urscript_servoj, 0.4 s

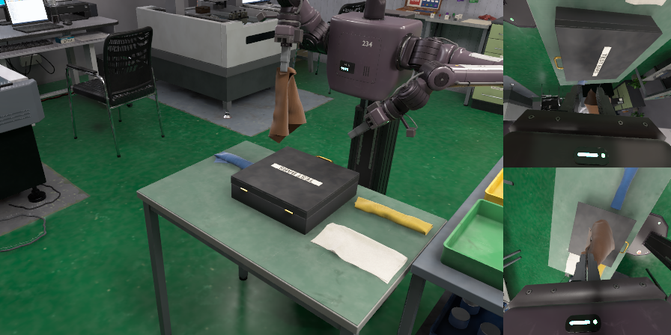R joints 150 17 -121 94 -66 47 55, 490 -48 441, 18 10 -98, -91 -37 -21, 2. L joints 114 89 -112 134 -50 22 54, 389 165 255, 19 -68 -71, 98 8 18, 35. Torso joints 710. Base. Camera 1509 734 797, -65 -58 -48, -67 74 1
servoj([2.6199, 0.3040, -2.1045, 1.6485, -1.1545, 0.8188, 0.9532]) # right
rq_move(249) # right
servoj([1.9942, 1.5587, -1.9506, 2.3401, -0.8768, 0.3818, 0.9493]) # left
rq_move(174) # left
set_torso([0.710])
set_base([0.000, 0.000, 0.0000])

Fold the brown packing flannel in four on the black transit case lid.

servoj([2.6300, 0.3139, -2.1363, 1.6457, -1.1260, 0.8468, 0.6781]) # right
rq_move(255) # right
set_base([0.000, 0.000, 0.0004])
